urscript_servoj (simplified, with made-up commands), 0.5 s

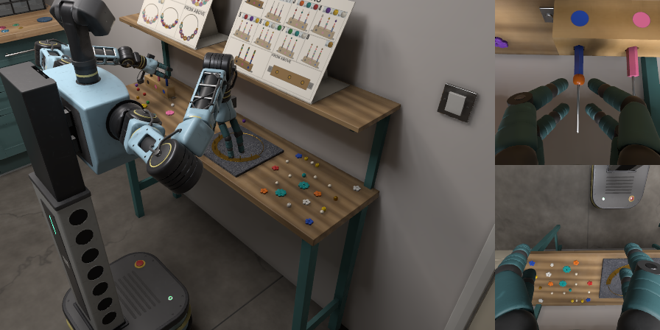R joints 66 110 -29 136 124 -109 -54, 251 -350 1072, 0 0 -100, 0 100 0, 112, tips 19 -66 131, 19 66 131, -19 66 131, -19 -66 131. L joints 62 87 -76 100 -123 22 125, 590 472 917, 84 0 -54, -1 100 -1, 23, tips 19 20 131, 19 -19 131, -19 -19 131, -19 19 131. Torso joints 636. Base. Camera -366 -1136 1706, 55 60 -58, 74 -67 1
right: servoj([1.1449, 1.9204, -0.5130, 2.3714, 2.1701, -1.8938, -0.9384])
right: rq_move(0)
right: set_thumb([0.019, -0.066, 0.131])
right: set_index([0.019, 0.066, 0.131])
right: set_middle([-0.019, 0.066, 0.131])
right: set_ring([-0.019, -0.066, 0.131])
left: servoj([1.0844, 1.5225, -1.3314, 1.7384, -2.1450, 0.3886, 2.1781])
left: rq_move(202)
left: set_thumb([0.019, 0.020, 0.131])
left: set_index([0.019, -0.019, 0.131])
left: set_middle([-0.019, -0.019, 0.131])
left: set_ring([-0.019, 0.019, 0.131])
set_torso([0.636])
set_base([0.000, 0.000, 0.0000])

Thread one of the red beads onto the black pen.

right: servoj([1.1426, 1.9170, -0.5114, 2.3702, 2.1687, -1.8948, -0.9366])
left: servoj([1.0266, 1.7002, -1.3457, 1.7603, -1.4232, 0.3253, 1.4109])
left: rq_move(191)
left: set_thumb([0.019, 0.022, 0.130])
left: set_index([0.019, -0.022, 0.131])
left: set_middle([-0.019, -0.022, 0.130])
left: set_ring([-0.019, 0.022, 0.131])
set_base([0.000, 0.000, -0.0001])
